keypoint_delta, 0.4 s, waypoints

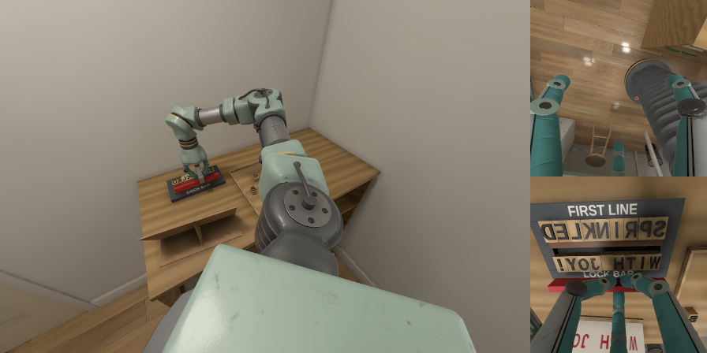R -261 497 521, 2 100 -5, 100 -2 -4, 12, tips 0 -12 146, 11 6 146, -15 9 147. L -426 323 -130, 0 100 0, 27 0 96, 142, tips 0 82 147, 71 -41 147, -71 -41 147. Base. Head -74 43. Camera 1412, 0 68 73, 100 0 0

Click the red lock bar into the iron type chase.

R500506500512499501487499501t500502499i496500499m506497498 L500500500500500500500500500 B500500500
